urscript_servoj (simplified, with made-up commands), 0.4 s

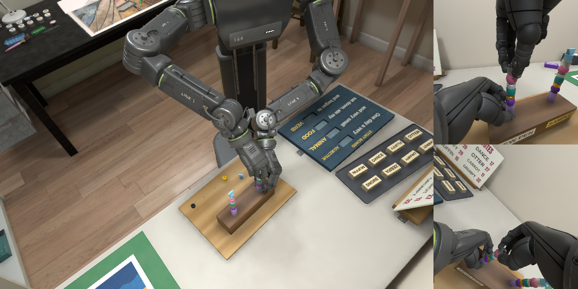R joints 106 38 -123 91 82 -34 33, 608 -150 165, -1 -1 -100, 89 46 -1, 5, tips 12 30 104, 21 48 105, 5 48 105, -8 34 50, -18 33 45. L joints 62 0 -89 71 7 -61 134, 607 -145 81, 36 -57 -74, -88 -48 -5, 11, tips 13 -27 105, 20 -51 105, 5 -50 104, -9 -36 47, -18 -35 43. Torso joints 719. Base. Camera 1081 -286 906, -64 5 -77, 23 97 -13
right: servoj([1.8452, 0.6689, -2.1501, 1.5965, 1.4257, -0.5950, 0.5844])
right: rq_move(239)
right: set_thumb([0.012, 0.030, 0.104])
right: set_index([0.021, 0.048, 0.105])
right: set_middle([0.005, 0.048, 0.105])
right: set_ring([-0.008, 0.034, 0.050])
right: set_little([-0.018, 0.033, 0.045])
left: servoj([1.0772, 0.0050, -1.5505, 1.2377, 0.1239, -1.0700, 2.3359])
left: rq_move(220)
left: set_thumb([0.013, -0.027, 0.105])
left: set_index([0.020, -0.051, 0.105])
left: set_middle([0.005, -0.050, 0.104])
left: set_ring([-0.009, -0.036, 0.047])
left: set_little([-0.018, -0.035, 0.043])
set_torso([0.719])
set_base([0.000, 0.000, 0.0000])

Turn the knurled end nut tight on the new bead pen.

right: servoj([1.8142, 0.4976, -2.0915, 1.6154, 1.0809, -1.1737, 1.7195])
right: rq_move(255)
right: set_thumb([0.015, 0.040, 0.101])
right: set_index([0.019, 0.040, 0.101])
right: set_middle([0.005, 0.044, 0.102])
right: set_ring([-0.008, 0.035, 0.048])
right: set_little([-0.018, 0.034, 0.043])
left: servoj([1.0764, 0.0043, -1.5508, 1.2341, 0.1223, -1.0675, 2.3371])
left: rq_move(255)
left: set_thumb([0.014, -0.039, 0.101])
left: set_index([0.019, -0.044, 0.103])
left: set_middle([0.005, -0.046, 0.103])
set_base([0.000, 0.000, 0.0001])
